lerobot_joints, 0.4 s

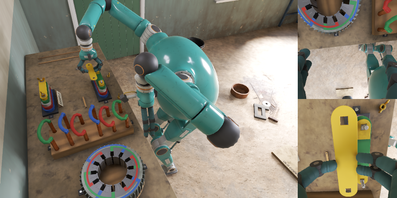R joints 142 69 -100 113 -66 79 58, 456 -142 144, 0 0 -100, -99 -17 0, 30, tips 0 -25 129, 12 22 130, -12 22 130. L joints 127 121 -56 130 -47 113 -41, 269 357 271, 0 0 -100, 0 -100 0, 126, tips 0 75 145, 12 -74 147, -12 -74 147. Torso joints 372. Base. Camera 391 832 846, -20 -69 -70, -97 25 3
{"right_j1.pos": 142.0, "right_j2.pos": 69.0, "right_j3.pos": -100.1, "right_j4.pos": 113.5, "right_j5.pos": -66.1, "right_j6.pos": 78.7, "right_j7.pos": 58.5, "right_grip.pos": 23, "right_thumb_x.pos": 0.0, "right_thumb_y.pos": -25.0, "right_thumb_z.pos": 129.4, "right_index_x.pos": 11.5, "right_index_y.pos": 21.6, "right_index_z.pos": 130.4, "right_middle_x.pos": -11.5, "right_middle_y.pos": 21.5, "right_middle_z.pos": 130.4, "left_j1.pos": 127.5, "left_j2.pos": 120.9, "left_j3.pos": -55.7, "left_j4.pos": 130.2, "left_j5.pos": -47.2, "left_j6.pos": 113.4, "left_j7.pos": -40.7, "left_grip.pos": 100, "left_thumb_x.pos": 0.0, "left_thumb_y.pos": 75.1, "left_thumb_z.pos": 145.4, "left_index_x.pos": 11.5, "left_index_y.pos": -74.1, "left_index_z.pos": 146.5, "left_middle_x.pos": -11.5, "left_middle_y.pos": -74.1, "left_middle_z.pos": 146.5, "t1.pos": 371.6, "forward.pos": 0.0, "left.pos": 0.0, "turn_left.pos": 0.0}

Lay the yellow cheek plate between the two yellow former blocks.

{"right_j1.pos": 142.3, "right_j2.pos": 69.6, "right_j3.pos": -99.8, "right_j4.pos": 116.4, "right_j5.pos": -66.3, "right_j6.pos": 78.1, "right_j7.pos": 60.8, "right_grip.pos": 12, "right_thumb_x.pos": 0.0, "right_thumb_y.pos": -20.2, "right_thumb_z.pos": 127.1, "right_index_x.pos": 11.5, "right_index_y.pos": 17.7, "right_index_z.pos": 129.0, "right_middle_x.pos": -11.5, "right_middle_y.pos": 17.6, "right_middle_z.pos": 129.1, "left_j1.pos": 127.5, "left_j2.pos": 120.9, "left_j3.pos": -55.8, "left_j4.pos": 130.2, "left_j5.pos": -47.2, "left_j6.pos": 113.4, "left_j7.pos": -40.8, "left_grip.pos": 100, "left_thumb_x.pos": 0.0, "left_thumb_y.pos": 75.1, "left_thumb_z.pos": 145.4, "left_index_x.pos": 11.5, "left_index_y.pos": -74.1, "left_index_z.pos": 146.5, "left_middle_x.pos": -11.5, "left_middle_y.pos": -74.1, "left_middle_z.pos": 146.5, "t1.pos": 371.6, "forward.pos": 0.0, "left.pos": 0.0, "turn_left.pos": 0.0}
